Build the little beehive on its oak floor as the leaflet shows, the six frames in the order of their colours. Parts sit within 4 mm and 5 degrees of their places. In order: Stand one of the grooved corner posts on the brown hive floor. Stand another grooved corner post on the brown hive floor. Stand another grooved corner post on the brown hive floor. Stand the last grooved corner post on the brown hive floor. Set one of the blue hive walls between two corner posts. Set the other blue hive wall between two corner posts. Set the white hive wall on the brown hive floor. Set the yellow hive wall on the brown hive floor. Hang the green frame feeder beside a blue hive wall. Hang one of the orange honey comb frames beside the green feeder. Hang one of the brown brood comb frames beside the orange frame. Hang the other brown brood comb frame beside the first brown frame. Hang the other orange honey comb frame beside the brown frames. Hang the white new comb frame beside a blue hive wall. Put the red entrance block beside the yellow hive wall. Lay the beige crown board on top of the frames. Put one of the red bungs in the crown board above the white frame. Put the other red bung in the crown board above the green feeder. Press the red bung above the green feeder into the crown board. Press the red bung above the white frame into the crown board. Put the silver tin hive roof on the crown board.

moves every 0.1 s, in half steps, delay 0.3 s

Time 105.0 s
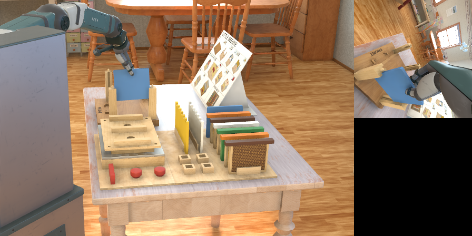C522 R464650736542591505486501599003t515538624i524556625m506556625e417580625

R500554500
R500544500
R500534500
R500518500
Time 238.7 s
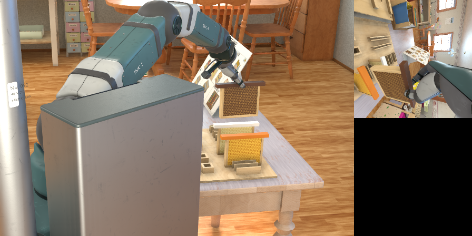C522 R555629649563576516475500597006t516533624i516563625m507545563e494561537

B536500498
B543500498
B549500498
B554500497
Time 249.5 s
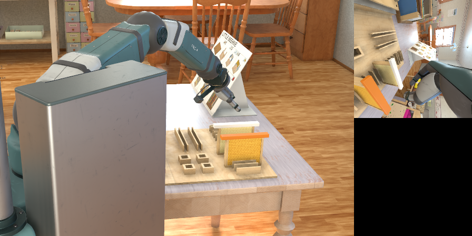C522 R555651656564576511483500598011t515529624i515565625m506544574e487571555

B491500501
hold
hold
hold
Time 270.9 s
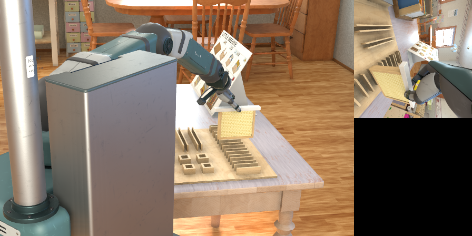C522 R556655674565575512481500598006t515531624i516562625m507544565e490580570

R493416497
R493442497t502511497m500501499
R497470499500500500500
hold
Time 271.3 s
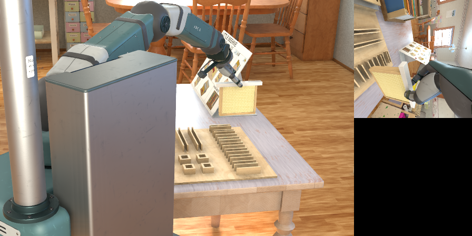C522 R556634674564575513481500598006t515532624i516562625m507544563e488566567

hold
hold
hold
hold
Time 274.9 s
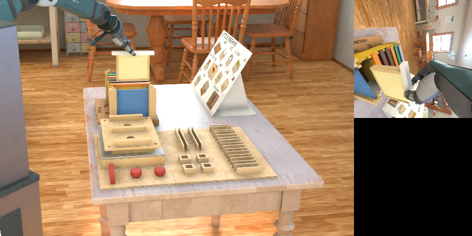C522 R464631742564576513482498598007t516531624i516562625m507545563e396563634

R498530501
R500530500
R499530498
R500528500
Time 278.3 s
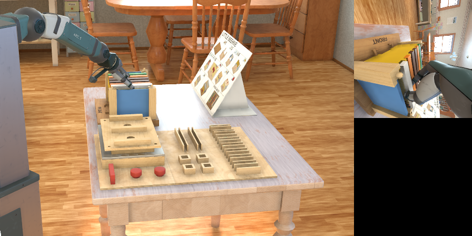C522 R463664744565575515481497598009t516530624i516563625m507545562e398585639

R500484500i500502500
R500470500i500502500
R500458500
R500450500m500499505
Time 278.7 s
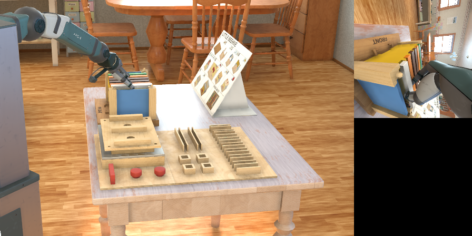C522 R463663744565575514481498598010t516529624i516564625m507545562e398585639

R500444500t500499500m500499506
R500454500i499500500m499500506
R500476500m499500504
hold
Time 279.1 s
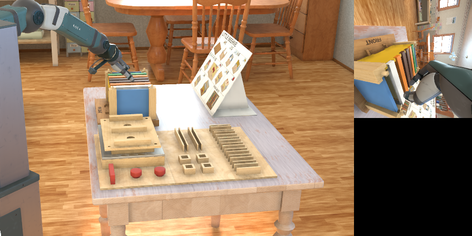C522 R463654744565575515481498598011t516529624i516565625m507544565e397579638

Rm500500502
R502500499m500500502
R498500497t500495500i500505500m500500502
R463500483500498500500t500483500i500517500m500500502
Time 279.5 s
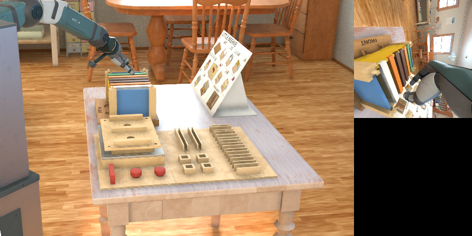C522 R463650744565575514481498598011t515528624i515566625m506544570e397575637

R423500469499494503500t500472500i500528500m500500502
R399496458499492503500t500472500i500527500m500500502
R397500454498492504500
R402502451498492504500
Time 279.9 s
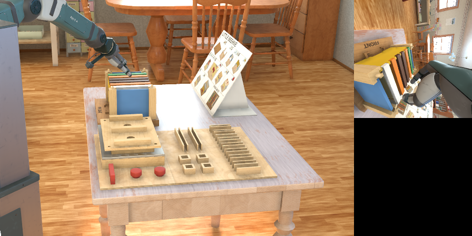C522 R458650742564575516479497598026t515519624i515576626m506544572e396571637

R404502447498492504500
R404500443498492504500
R406500442496492505500
R407502441496492505500
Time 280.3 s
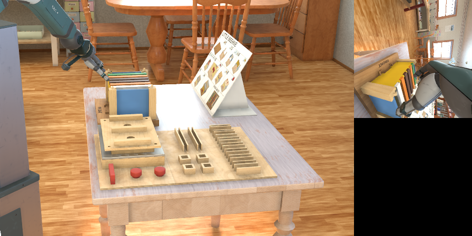C522 R437650732562576519474497596061t515495624i515598626m506544574e388553633

R410502437498492504500
R412502433498492504500
R415502431496492505500
R417502430495490503500
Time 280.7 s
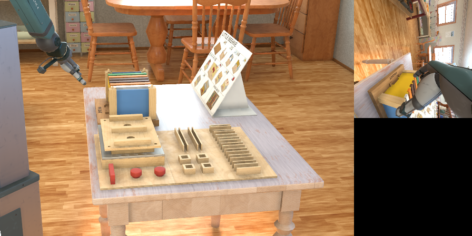C522 R417650719558578521468498595061t515495624i515598626m506544574e380541628

R419502426497490502500
R422502422498492504500
R425502420496492505500
R428502418495492503500
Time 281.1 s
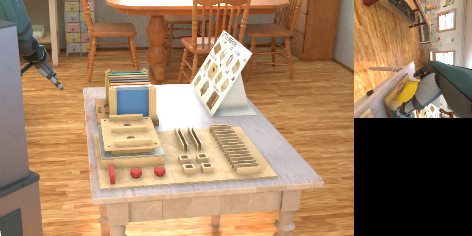C522 R399650704555580524461499592061t515495624i515598626m506544574e372532622

R434502419497492502500
R455502445497494502500
R483500480498498501500
R498500501
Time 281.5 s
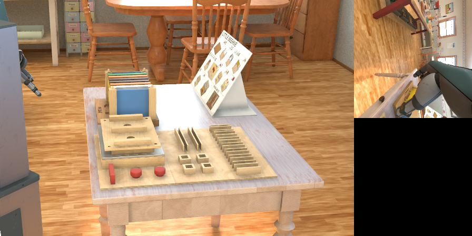C522 R383651687551582526456500590061t515495624i515598626m506544574e366525616

hold
R500500500
hold
B499500496
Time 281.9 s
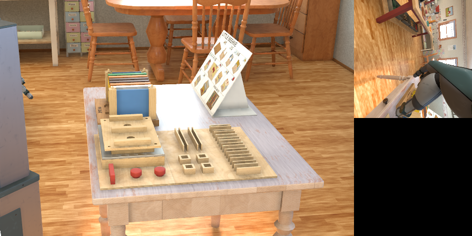C522 R380651682550582526454500589061t515495624i515598626m506544574e364523613

B493500483
B484501465
B476501449
R505498497 B471502440
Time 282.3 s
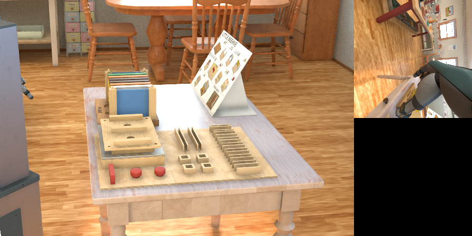C522 R381651682551582526455500589061t515495624i515598626m506544574e364523613

R502500499 B470502437
B472501441
B477501454
B485501469
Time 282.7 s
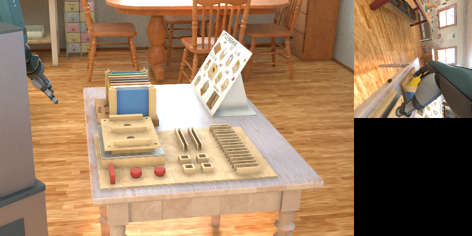C522 R408651671554582517469500595061t515495624i515598626m506544574e379523607

R497500502 B493500486
R495500503 B490500498
B478500501
B463500500
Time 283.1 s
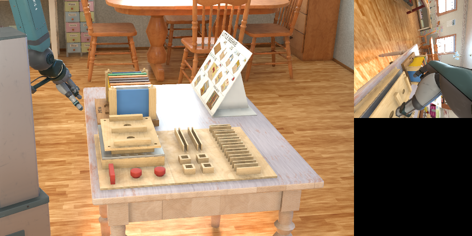C522 R429651660556582511481500598061t515495624i515598626m506544574e393523598

B451500499
B443500498
B440500498
B443500498
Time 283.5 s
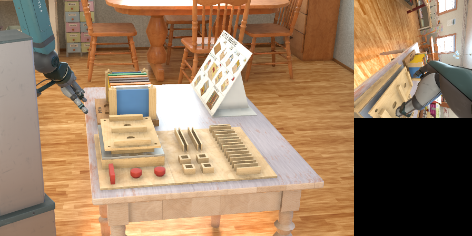C522 R435651651556582511481500598061t515495624i515598626m506544574e399523591

B449500498
B460500498
B473500499
hold
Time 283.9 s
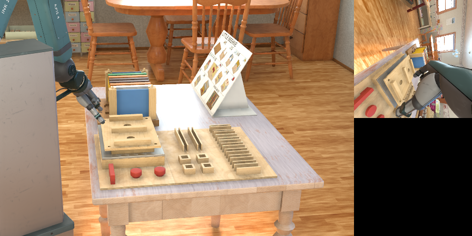C522 R450651631556582511481500598061t515495624i515598626m506544574e413523572

hold
hold
R500536500 B499500500
R503570498
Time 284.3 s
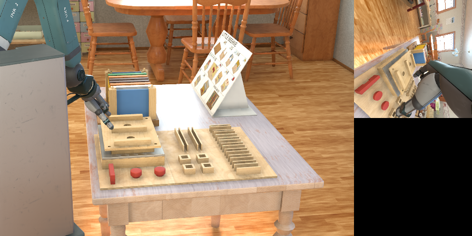C522 R456651623556582511482500598061t515495624i515598626m506544574e421523562

R502590499
R498590501
R498586501
R500582500
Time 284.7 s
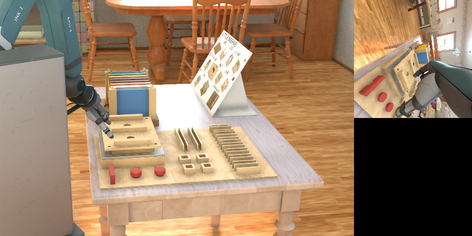C522 R456660624556582510482500598061t515495624i515598626m506544574e424528568

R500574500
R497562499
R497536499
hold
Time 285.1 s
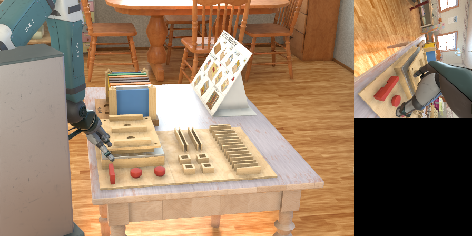C522 R456678624556582510482500598061t515495624i515598626m506544574e430543580

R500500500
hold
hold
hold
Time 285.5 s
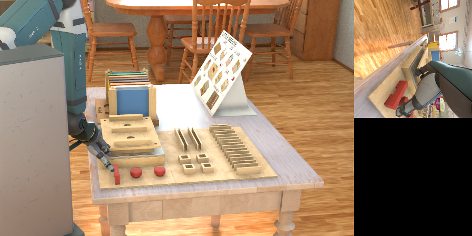C522 R456685624556582510482500598061t515495624i515598626m506544574e432551585

R527514497502500492500
R551530494502500485500
R542542495501500487500
R518542498
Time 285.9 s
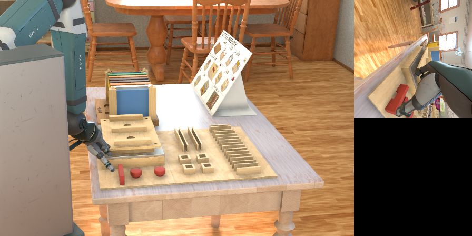C522 R457685624556582511482500598061t515495624i515598626m506544574e432551585

R503526498
hold
hold
hold
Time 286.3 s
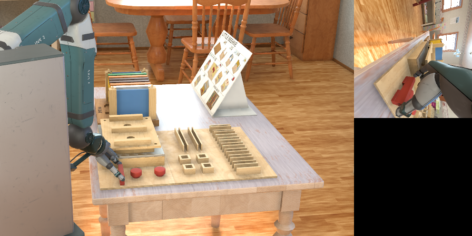C522 R464693623562578511482500598061t515495624i515598626m506544574e438561587

Rt500505500i500496500
hold
Rt500505500i500496500
Rt500505500i500497500
Ri500496500
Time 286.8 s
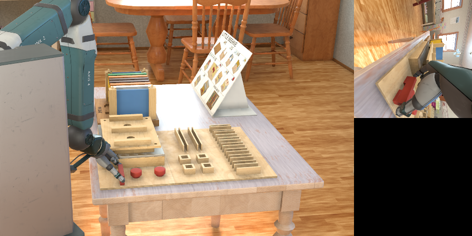C522 R464693623562578511482500598057t515498624i515596626m506544574e438562587

Ri500497500
Rt500505501i500496501m500500497
Rt500507501i500494501
R500498500m500500497
R500478500t500506500m500500497
R500454500
R500428500m500500497
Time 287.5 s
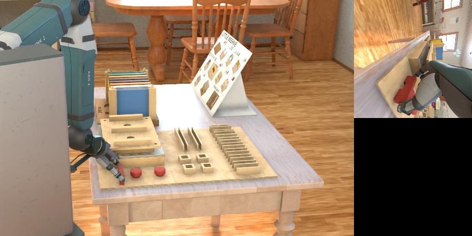C522 R464693623562578511482500598052t516502625i515593626m506544572e438562587

R501412502
R501398502
R500390500
R501388502
